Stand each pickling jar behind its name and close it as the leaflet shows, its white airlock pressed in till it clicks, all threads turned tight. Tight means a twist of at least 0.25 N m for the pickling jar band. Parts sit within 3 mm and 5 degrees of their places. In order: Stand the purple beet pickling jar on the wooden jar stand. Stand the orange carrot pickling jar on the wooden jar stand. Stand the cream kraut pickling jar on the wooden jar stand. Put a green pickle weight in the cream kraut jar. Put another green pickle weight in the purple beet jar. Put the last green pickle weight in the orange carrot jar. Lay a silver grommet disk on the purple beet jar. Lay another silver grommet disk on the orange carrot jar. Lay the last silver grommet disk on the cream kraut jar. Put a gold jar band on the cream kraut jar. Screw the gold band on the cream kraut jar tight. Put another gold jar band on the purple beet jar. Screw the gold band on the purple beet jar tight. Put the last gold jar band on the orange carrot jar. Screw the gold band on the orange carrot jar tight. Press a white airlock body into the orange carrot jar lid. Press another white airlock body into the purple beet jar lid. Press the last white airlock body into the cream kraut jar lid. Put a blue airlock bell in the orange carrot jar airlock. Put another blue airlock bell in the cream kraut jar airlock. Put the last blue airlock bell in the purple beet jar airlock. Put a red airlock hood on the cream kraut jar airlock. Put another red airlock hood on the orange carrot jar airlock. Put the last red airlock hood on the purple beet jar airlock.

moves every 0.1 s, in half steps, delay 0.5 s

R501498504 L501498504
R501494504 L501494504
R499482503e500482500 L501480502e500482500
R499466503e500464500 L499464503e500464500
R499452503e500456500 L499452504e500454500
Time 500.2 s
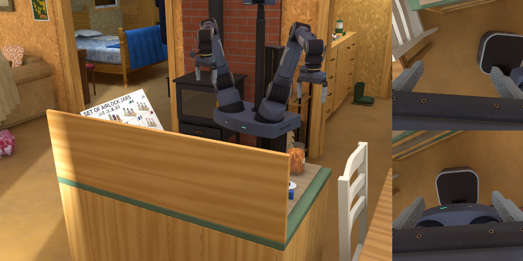C520 R509626773500600500431500573110e515565852 L624631691500600500431500572110e626566770

R501444504e500458500 L501444504e501456502
R501450504e500458500 L501448502e500458500
R501456504e500458500 L499456503e500458500
R499458503e500458500 L499458504e500458500
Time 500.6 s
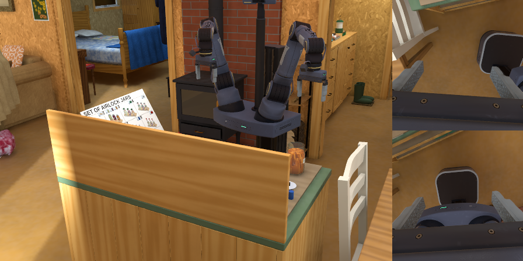C520 R508624773500600500431500573110e515564852 L624628691500600500431500572110e626565770

R499456503e500458500 L501456504e500458500
R499462504e500458500 L501460502e500458500
R501474504e500462500 L501474502e500462500
hold
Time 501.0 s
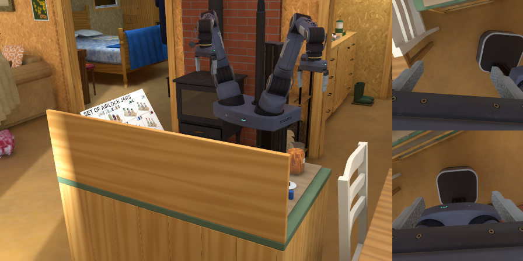C520 R509614773500600500431500573110e515555852 L624618691500600500431500572110e626556770

hold
L499498504
hold
hold
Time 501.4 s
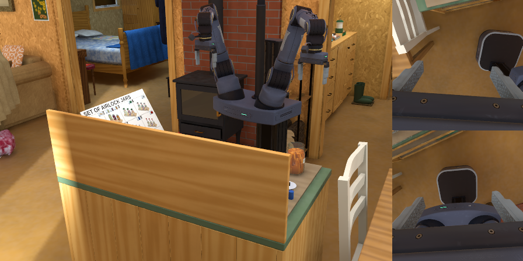C520 R508605774500600500431500573110e515546851 L624609691500600500431500572110e626547770

B501501501
B508504505
B518509512
B530514519
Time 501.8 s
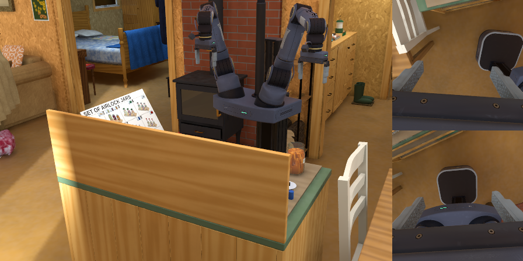C520 R509604773500600500431500573110e515543851 L624609691500600500431500572110e626544770

B540519525
B548524531
B553527535
B558529538
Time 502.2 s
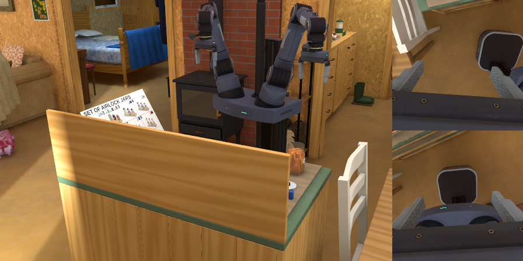C520 R509604771500600500430500572110e515543850 L625608691500600500430500572110e626544769

B559530538
B556528536
B553527535
B547523531
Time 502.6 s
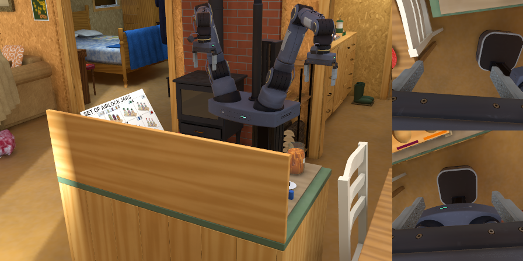C520 R507604751500600500426500567110e508543829 L628609678500600500426500567110e625544755

B537518523
B528513518
B515507510
hold
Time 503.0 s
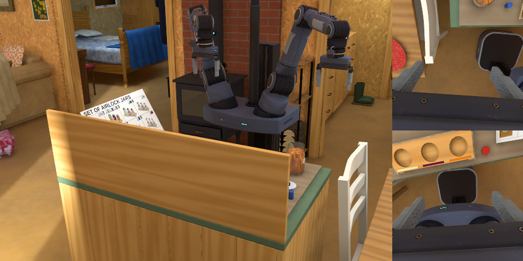C520 R508604713500600500418500558110e500543795 L638609655500600500418500557110e625544735

hold
hold
hold
hold
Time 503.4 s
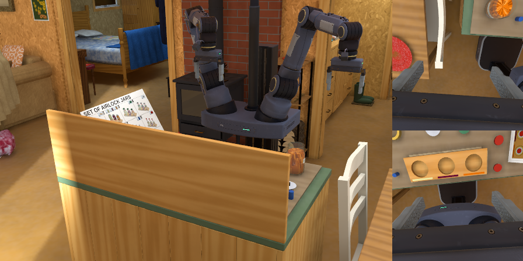C520 R511604693500600500415500552110e497543772 L644609644500600500414500552110e626544721

hold
hold
E499500
E483503
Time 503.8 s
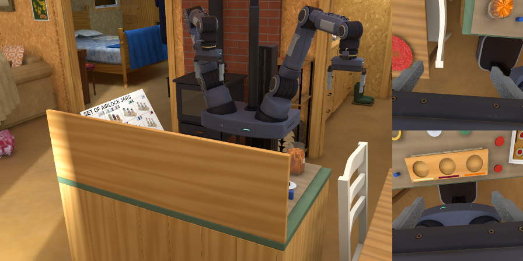C520 R511604693500600500414500552110e497543770 L644609645500600500414500552110e626544720

E456508
E426513
E410516
E416515
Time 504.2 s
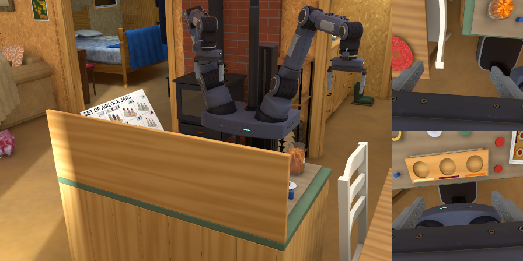C520 R511604693500600500415500552110e497543770 L644609644500600500414500552110e626544720

E441511
hold
hold
hold
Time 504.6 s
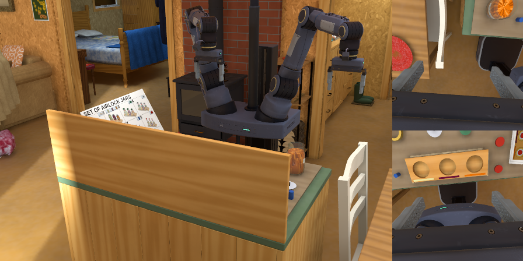C520 R511604693500600500415500552110e497543770 L644609644500600500414500552110e626544720

hold
hold
hold
R474516487498500501488
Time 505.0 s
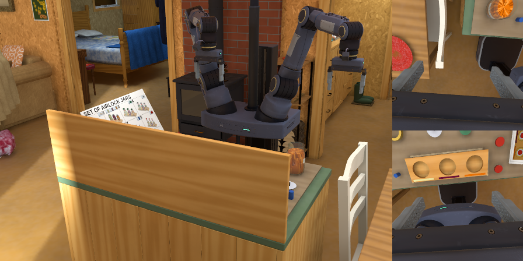C520 R511604693500600500414500552110e497543770 L644609644500600500414500552110e626544720

R446532471497500502500
R428544458497500502500
R423548454497500502500
R420550453495500503500
R420548453495500503500
R420548453495500503500
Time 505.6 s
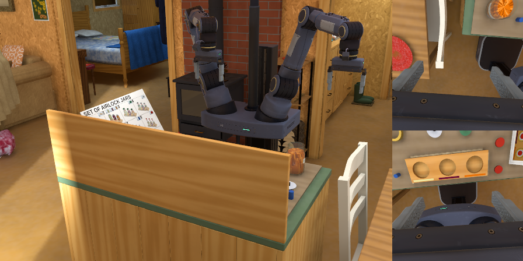C520 R509605691500600500414500552110e497543769 L644609644500600500414500552110e626544720

R420550453495500503500
R419550454493500504500
R418550453493500504500
R420548453495500503500
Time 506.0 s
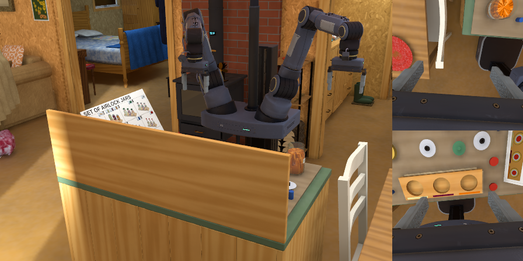C520 R493616681498600497414500552098e494546761 L644609644500600500414500552110e626544720

R419550452495500503500
R419550452495500503500
R419550452492500502500
R419550452493500504500
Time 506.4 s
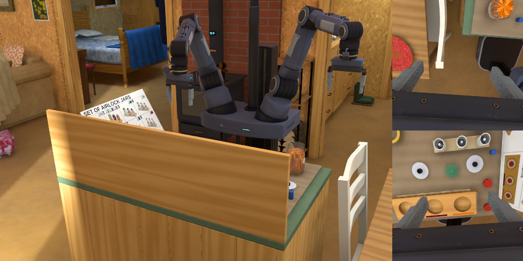C520 R476626671496600494414500552098e490551750 L644609644500600500414500552110e626544720

R419550452495500503500
R422548452495500503500
R427548457495500503500
R444546467495500503500
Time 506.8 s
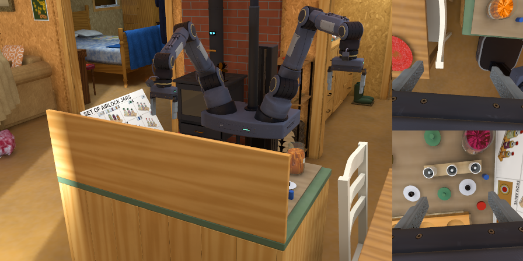C520 R459637660494599491414500552098e484559739 L644609644500600500414500552110e626544720

R466540480
R486522492497500502500
hold
hold
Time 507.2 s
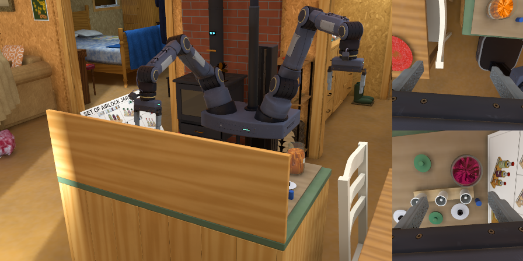C520 R442648650493599488414500551098e476573728 L644609644500600500414500552110e626544720

hold
hold
hold
R500496504
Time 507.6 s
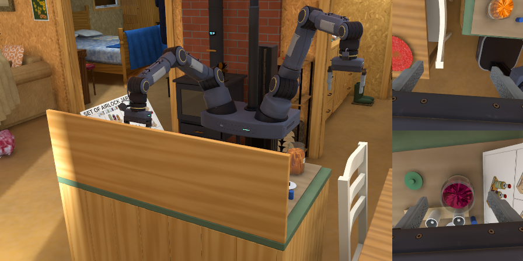C520 R434657644491599486414500551098e472583722 L644609644500600500414500552110e626544720

hold
hold
hold
R503524505
R506552510
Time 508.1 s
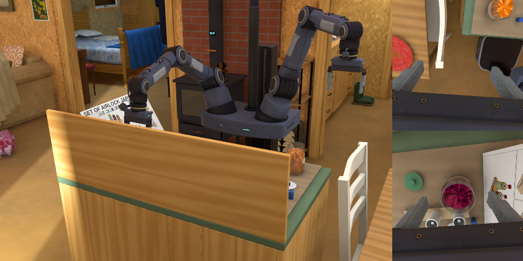C520 R434656644491598485414500551098e473583723 L644609644500600500414500552110e626544720

R503572510
R500578504
R499568503
R500552504
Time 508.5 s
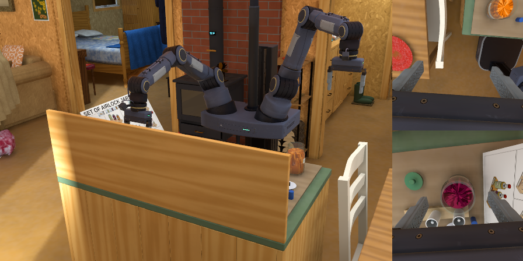C520 R434656645491598485414500551098e473583723 L644609644500600500414500552110e626544720

R501526502
R501508502
hold
hold
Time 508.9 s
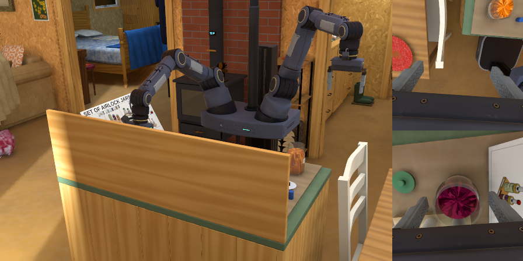C520 R435670645491598485414500551098e471586721 L644609644500600500414500552110e626544720

R499498503499500498460
R499498503499500498460
R499498503500500500460
hold
R501498502500500500460
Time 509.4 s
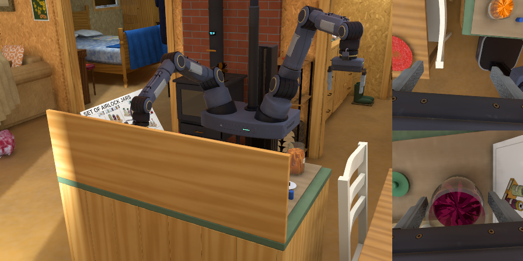C520 R435677646491598485414500551098e471589720 L644609644500600500414500552110e626544720

R501498502500500500460
R499498503500500500490
R499498503500500500490
R501480506500500500490
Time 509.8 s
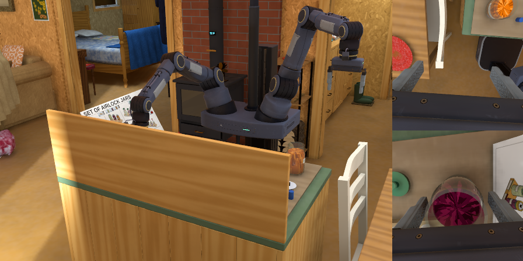C520 R435677646492599485414501551098e470589720 L644609644500600500414500552110e626544720

R504446511
R508408514
R513386518
R523388524
R543400531
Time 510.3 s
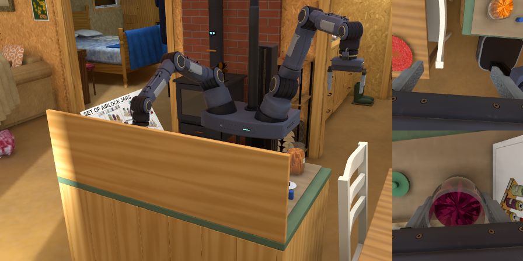C520 R435677646491599485414500551075e471589720 L644609644500600500414500552110e626544720

R566428538
R588456544
R599484549
R599506547
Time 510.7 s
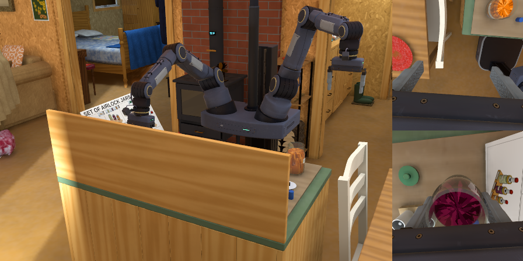C520 R437659649491599485414500551075e473580725 L644609644500600500414500552110e626544720

R600516546
R600520546
R600520546
R600522546
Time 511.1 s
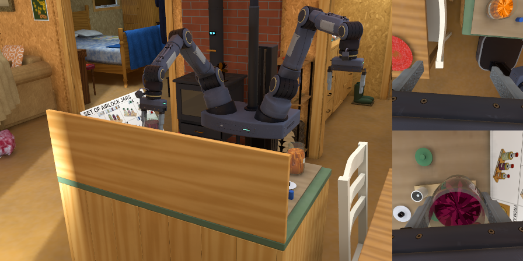C520 R449647655491598485414500551075e480565735 L644609644500600500414500552110e626544720

R600522546500500500500
R599522547
R599522547
R598520546
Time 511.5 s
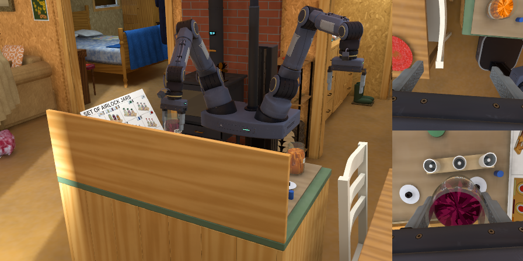C520 R473652666491598485414500552075e488556742 L644609644500600500414500552110e626544720

R597520544
R598522546
R583524540
R561526530
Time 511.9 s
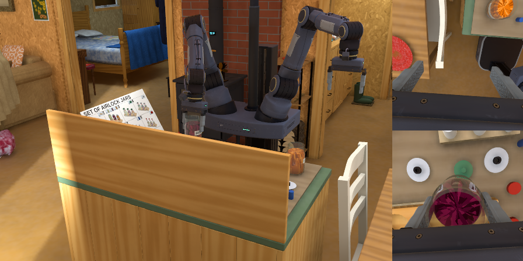C520 R494657675491598485414500552075e497551745 L644609644500600500414500552110e626544720

R533520518
R512508509
hold
hold
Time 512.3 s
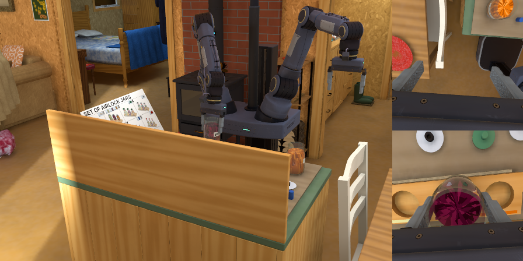C520 R515663684491598485414500552075e507549746 L644609644500600500414500552110e626544720

hold
R499498503
R499502503
R498506501
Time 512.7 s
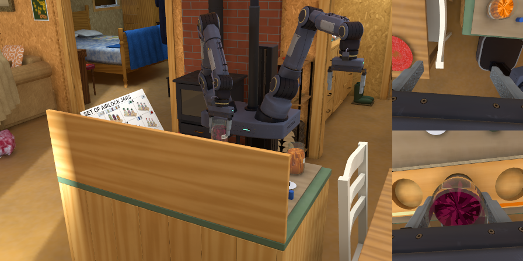C520 R521667687491598485414500552075e513549744 L644609644500600500414500552110e626544720

R498508501
R499506503
R499506503
R499506503
R499508503
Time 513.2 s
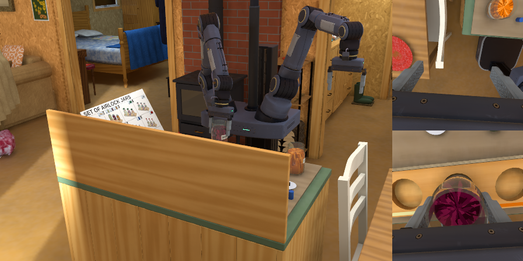C520 R521668687491599485414500552075e513549744 L644609644500600500414500552110e626544720

R500506504
R499506503
R499506503
R499506503
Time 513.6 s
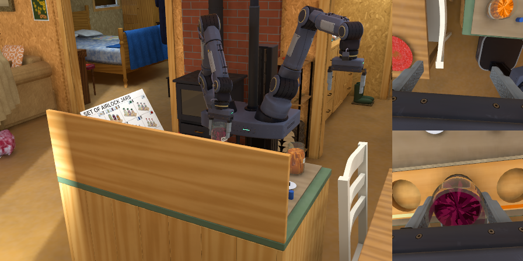C520 R521670686491599485414500552075e514550742 L644609644500600500414500552110e626544720

R500506504
R499506503
hold
R499496503
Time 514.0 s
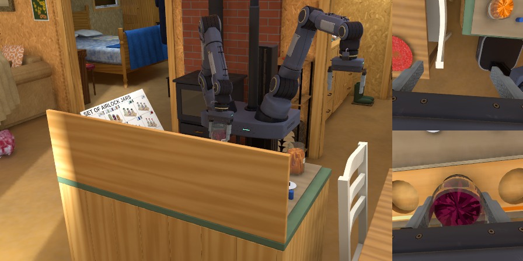C520 R521673687491599485414500552075e514552740 L644609644500600500414500552110e626544720

hold
hold
hold
hold
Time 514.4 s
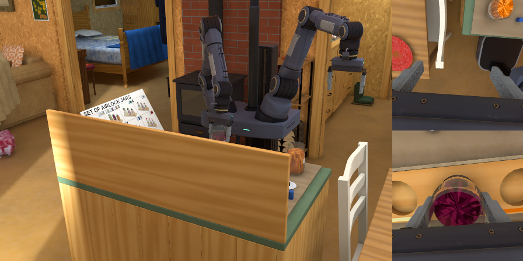C520 R521675687491599485414500552075e515552739 L644609644500600500414500552110e626544720

hold
R501498502500500500519 L499498503500500500488
hold
hold
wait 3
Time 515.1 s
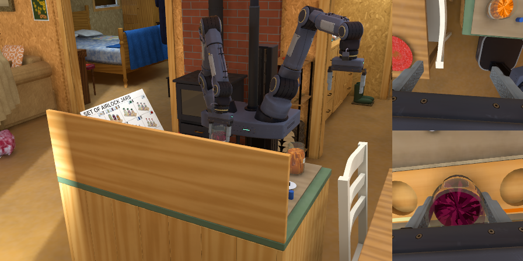C520 R521675687491599485414500552075e515552739 L644609644500600500414500552110e626544720

hold
R498480504 L482512501
R499454503 L459534496
R498428501 L439554494
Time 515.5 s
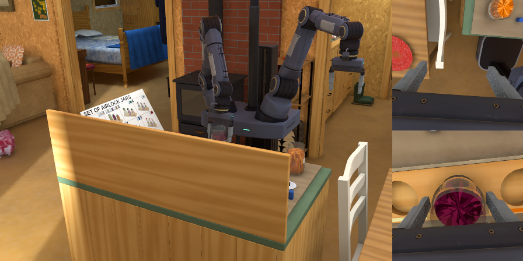C520 R521674686491599485414500552094e515552738 L644609644500600500414500552098e626544720

R494412501 L428564491
R467416498 L424566488
R435432491503500498500 L424568488
R409456485505502497500 L424566488
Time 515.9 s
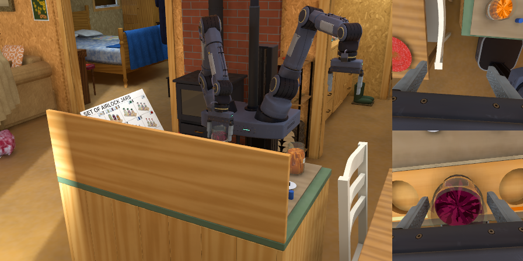C520 R521672686491599485414500552094e514552740 L642611643500600500414500552098e626544720

R398476482505500497500 L424566488
R393488483505500497500 L425566490
R392490484507500496500 L424568488
R393490485507500496500 L427566489498500501500
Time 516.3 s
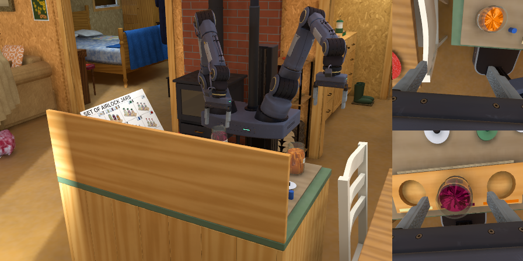C520 R516655686492599485414500551094e508546751 L627625641500600501414500552098e626545717

R393492485505500497500 L430564490
R394492484505500497500 L443556493
R393490483505500497500 L464550498
R392490484506500499500 L484532500
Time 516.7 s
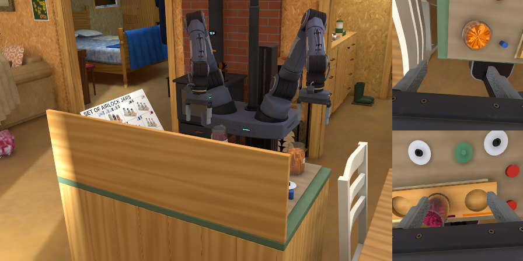C520 R495650682494599490414501552094e498547753 L611640638500600501414500551098e626547708

R392490484506500499500
R404492486505502497500
R417492488503502498500
R450494494502500499500 L499498503
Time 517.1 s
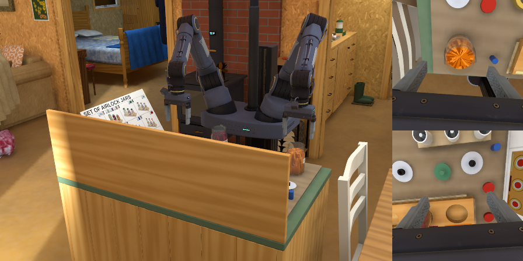C520 R472648678498600494414501552094e489551749 L598653635500600500414500552098e624550696

hold
R498498501
hold
hold
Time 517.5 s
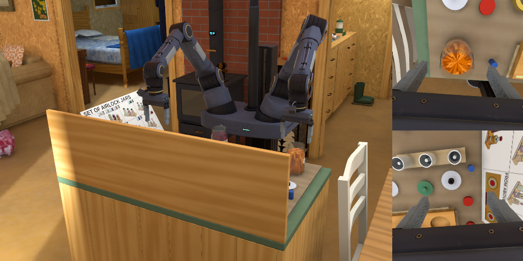C520 R450646674500600499415500552094e480559743 L596656635500600500414500552098e623552693

hold
hold
hold
L502498503
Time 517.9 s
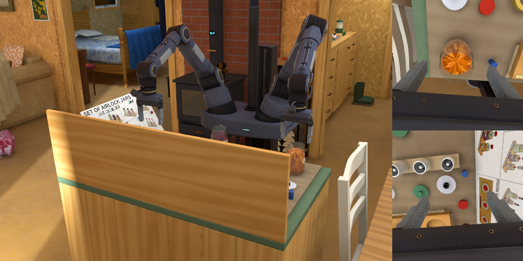C520 R446646673500600499414500552094e477561741 L596656635500600500414500552098e623552694

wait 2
L499498503
L500506504
L507528512
L512552516
L507572512
L503578505
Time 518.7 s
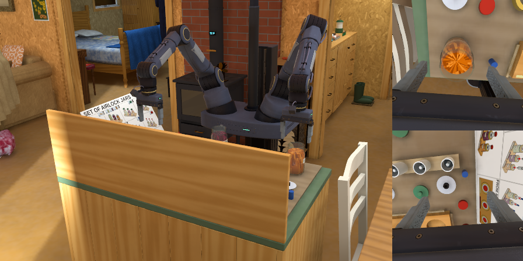C520 R446646673500600499415500552094e477561741 L596656635500600500414500552098e623552694

L500568504
L501548502
L499522503
hold
